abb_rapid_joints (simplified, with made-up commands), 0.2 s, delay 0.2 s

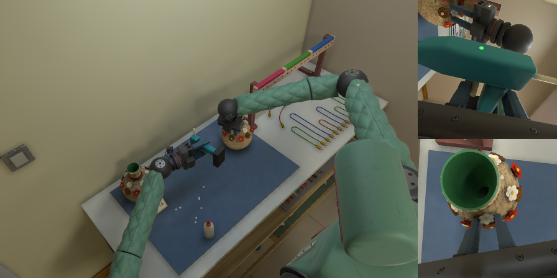R joints 82 51 -98 103 -112 86 -56, 791 -334 932, 10 -26 -96, -93 -36 0, 26. L joints 50 30 -62 98 139 -45 12, 723 -114 1061, -20 -98 0, 1 0 100, 46. Torso joints 757. Base. Camera 53 427 2083, 51 -42 -75, -67 -74 -4
T_ROB_R: MoveAbsJ [82.4,51.3,-98.1,102.6,-112.3,85.9,-56.2], v10, fine, tool0;
T_ROB_R: g_MoveTo 25.8;
T_ROB_L: MoveAbsJ [50.4,30.4,-62.0,98.0,138.8,-45.4,12.2], v10, fine, tool0;
T_ROB_L: g_MoveTo 46.1;
Set_torso [756.8];
Set_base [0.0,0.0,0.0];

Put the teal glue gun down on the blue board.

T_ROB_R: MoveAbsJ [82.4,51.3,-98.1,102.6,-112.3,85.8,-56.1], v10, fine, tool0;
T_ROB_R: g_MoveTo 30.8;
T_ROB_L: MoveAbsJ [50.4,30.4,-61.9,98.0,138.9,-45.4,12.2], v10, fine, tool0;
T_ROB_L: g_MoveTo 45.3;
